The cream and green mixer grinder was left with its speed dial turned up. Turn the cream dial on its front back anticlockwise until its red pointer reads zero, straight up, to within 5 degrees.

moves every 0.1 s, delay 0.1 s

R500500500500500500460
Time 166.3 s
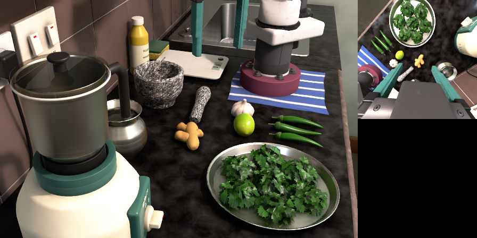C532 R519566420500600500412500453080

R499504493499502504460
R497512483498504509460
R495519473496507515460
R494524464494509520466
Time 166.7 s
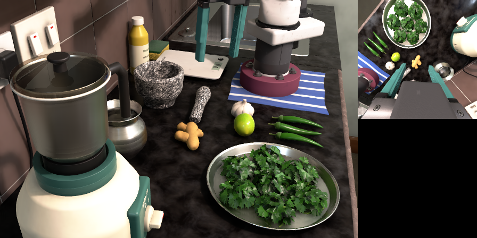C532 R519570415491600498410491456055

R494526458492510523500
R494526456491510523500
R495526456489509523500
R496525456488508523500
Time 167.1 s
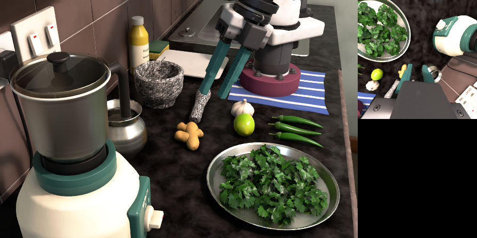C532 R516581398460591493413459472028

R496524456487508523500
R496524455487508523500
R496524456486507523500
R495524457485506523500
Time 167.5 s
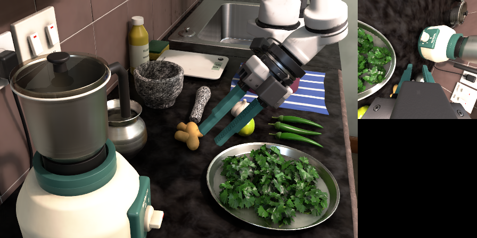C532 R514591380431571486429430491028

R494525457485505523500
R492526458485504523500
R490524466486503520500
R489520476488502516500
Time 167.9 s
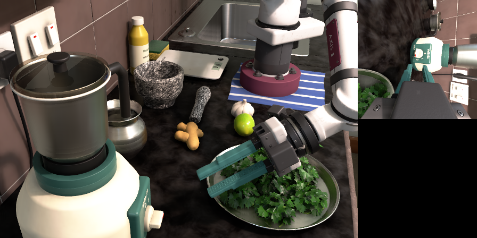C532 R511602363411542482455411512028

R489513486492501510500
R491507494
R494503498
R497501499499499501500
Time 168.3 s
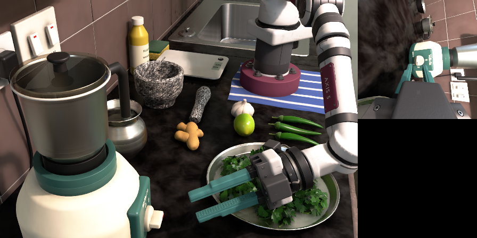C532 R507607358407530480466408521028

hold
hold
R498500500
R489503499
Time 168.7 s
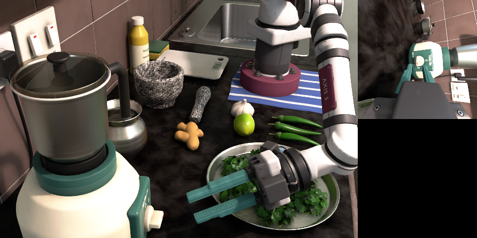C532 R507607357407529479467408521028

R479505497
R473507495
R474507496500501499500
R481505497
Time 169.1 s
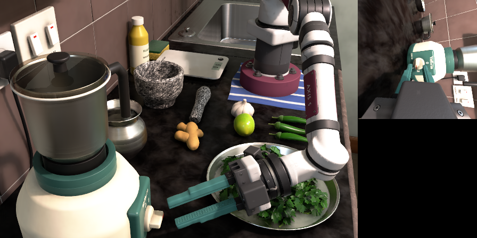C532 R498609356406529480467408521028

R488504497
R494502498
hold
R500500500
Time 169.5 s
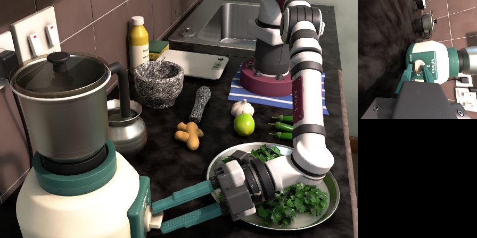C532 R493610355407530480466408521028

hold
R500500500500500500472
hold
hold
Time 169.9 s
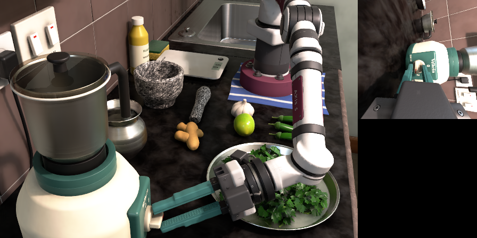C532 R493610355407530480466408521017

hold
R500499500502499501500
R500499500512496503500
R499499500524492505500
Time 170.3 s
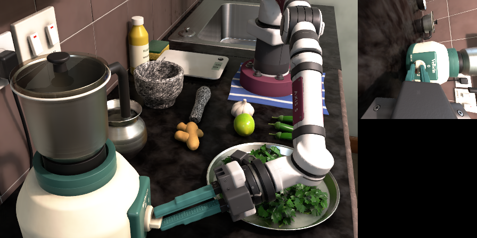C532 R493611355406529480467407518013

R499499500537488508500
R499499500547486510500
R498499500551485511500
R498499501551484511500
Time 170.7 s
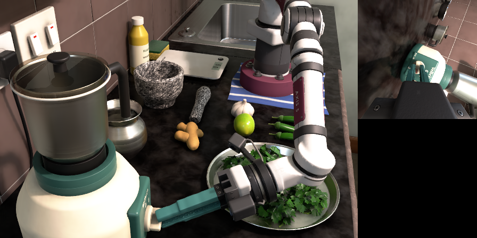C532 R494611355406530481480411460011

R497499501551483511500
R497499501550484511500
R497499500547485511500
R498499500542486511500
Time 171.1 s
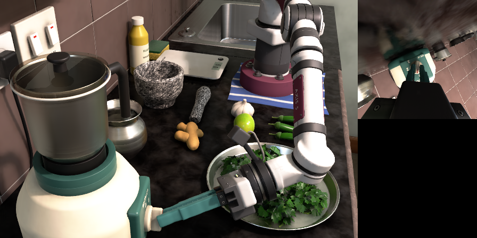C532 R494611355407531480506460409012

R498499500532489509500
R498499500522492506500
R498499500512496503500
hold
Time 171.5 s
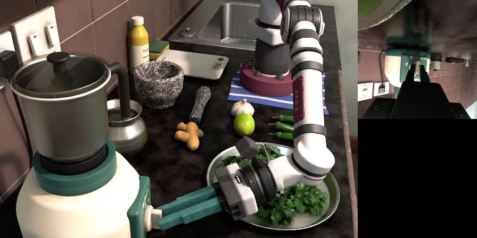C532 R493611355407530480521501402013

hold
hold
R499500500502499501510
R499500500502499501506
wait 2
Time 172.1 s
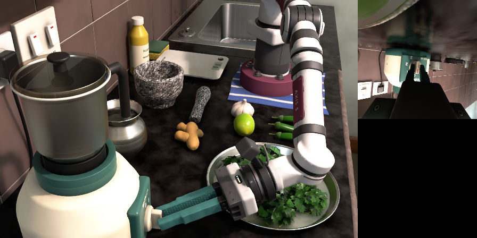C532 R493611355407530480521501402015

R503498501
R511496503
R523491505
R537485508
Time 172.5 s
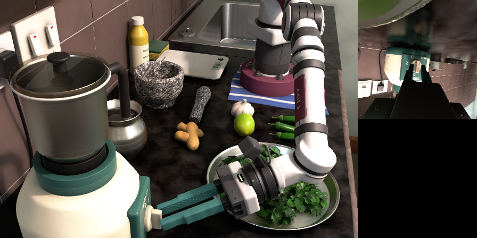C532 R495610356407530480522503402019

R544480509
R543478509
R531483507
R515492504
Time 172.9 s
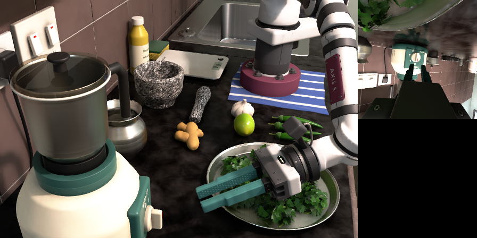C532 R512602359407529479523503403019

hold
hold
hold
hold
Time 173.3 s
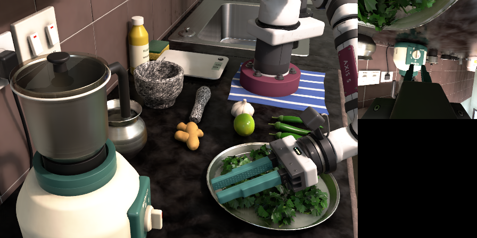C532 R516600360407530480522503402019

hold
hold
hold
hold
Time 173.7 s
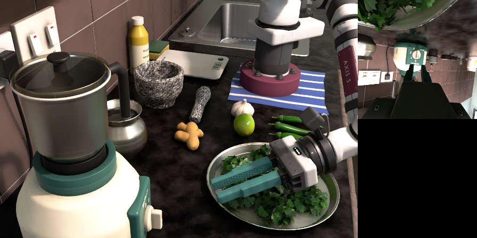C532 R516600360407530480522503402019

hold
hold
hold
hold
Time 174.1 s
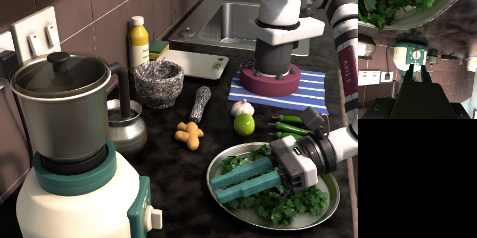C532 R516600360407530480522503402019

done
